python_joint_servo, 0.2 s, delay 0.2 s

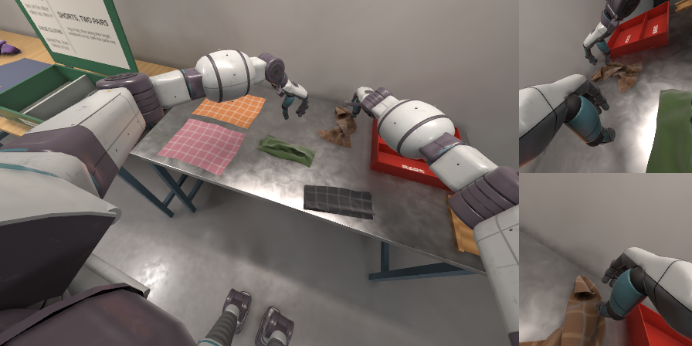R joints 85 20 -79 54 25 -35 56, 1028 -86 78, 34 3 -94, 94 9 34, 46, tips 21 25 153, 30 91 155, 6 91 155. L joints 84 40 -75 78 81 -48 -13, 846 167 102, 1 -2 -100, -70 71 -2, 44, tips 22 -26 153, 30 -90 155, 6 -91 155. Torso joints 513. Base. Head 24 57. Camera 156 29 670, 49 22 -84, 41 -91 0
right.servo_j([1.476, 0.344, -1.377, 0.946, 0.443, -0.603, 0.975])
right.gripper.move(0.046)
right.move_thumb(0.021, 0.025, 0.153)
right.move_index(0.030, 0.091, 0.155)
right.move_middle(0.006, 0.091, 0.155)
left.servo_j([1.465, 0.705, -1.308, 1.355, 1.410, -0.832, -0.229])
left.gripper.move(0.044)
left.move_thumb(0.022, -0.026, 0.153)
left.move_index(0.030, -0.090, 0.155)
left.move_middle(0.006, -0.091, 0.155)
torso.move(0.513)
base.move(0.000, 0.000, 0.000)
head.move(0.421, 1.001)

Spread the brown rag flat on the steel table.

right.servo_j([1.547, 0.383, -1.412, 0.992, 0.639, -0.669, 0.851])
right.move_middle(0.006, 0.092, 0.154)
left.servo_j([1.468, 0.691, -1.310, 1.350, 1.396, -0.832, -0.210])
left.move_middle(0.006, -0.091, 0.154)
head.move(0.420, 1.001)
